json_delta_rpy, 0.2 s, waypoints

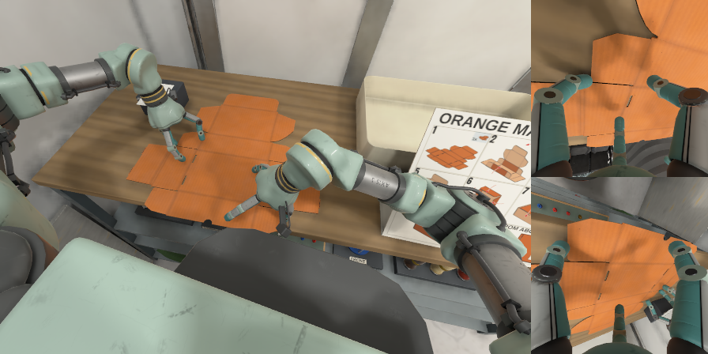R 347 130 891, 4 45 -89, 7 89 45, 142, tips 0 -83 147, 71 41 147, -71 41 147. L 467 402 867, -4 -24 -97, 77 -63 13, 88, tips 0 52 146, 45 -25 147, -45 -26 147. Base. Head 19 55. Camera 93 25 1391, 54 18 -82, 32 -95 0

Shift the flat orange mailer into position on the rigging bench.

{"right": {"position": {"x": 0.3, "y": 1.0, "z": 0.8}, "rotation": {"roll": 0.1, "pitch": 0.0, "yaw": 0.0}, "thumb": {"thumb_x": 0.0, "thumb_y": -1.1, "thumb_z": -0.2}, "middle": {"middle_x": 0.1, "middle_y": 0.0, "middle_z": 0.0}}, "left": {"position": {"x": 0.4, "y": -0.2, "z": 0.0}, "rotation": {"roll": -0.2, "pitch": 0.0, "yaw": 0.0}, "grip": 0.65, "thumb": {"thumb_x": 0.0, "thumb_y": -0.3, "thumb_z": 0.2}, "index": {"index_x": 6.3, "index_y": -2.9, "index_z": 0.9}, "middle": {"middle_x": -0.4, "middle_y": -0.1, "middle_z": 0.0}}, "base": {"forward": 0.0, "left": -0.1, "turn_left": 0.0}}
